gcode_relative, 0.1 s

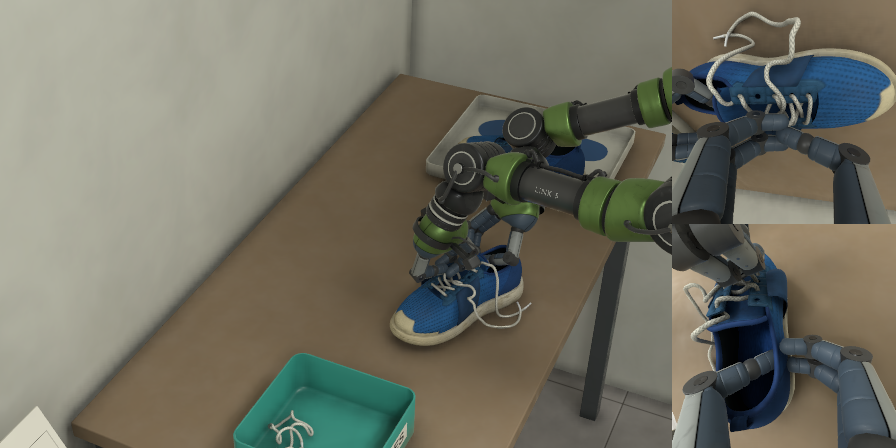R 486 15 54, 37 55 -75, 82 -56 -1, 1, tips 0 -11 128, 12 5 130, -12 9 132. L 512 98 84, 4 -34 -94, 54 80 -27, 0, tips 0 1 127, 12 -4 130, -12 -1 129. Base. Camera 23 1438 1213, 37 -72 -59, -89 -45 -1

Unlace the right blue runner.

T1 G91 G1 X0.0 Y0.0 Z0.0 A0.0 B0.0 C0.0 S0.0
T2 G91 G1 X-5.2 Y5.9 Z1.1 A0.0 B0.0 C0.0 S0.1
